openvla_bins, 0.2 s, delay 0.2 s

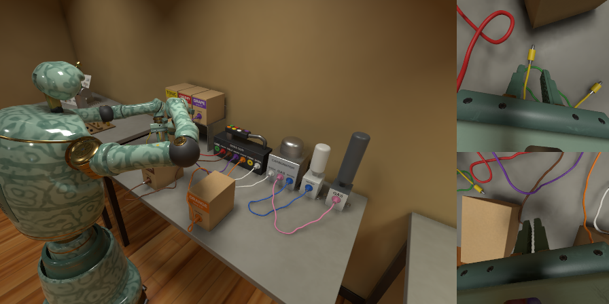R -196 -35 1043, 4 68 73, 98 13 -17, 6. L -368 -45 1271, 9 98 19, -93 15 -34, 28. Base. Camera 732, 4 -86 -51

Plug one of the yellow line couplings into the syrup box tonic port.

128 128 128 128 128 128 19 130 149 134 119 128 124 65 128 128 128
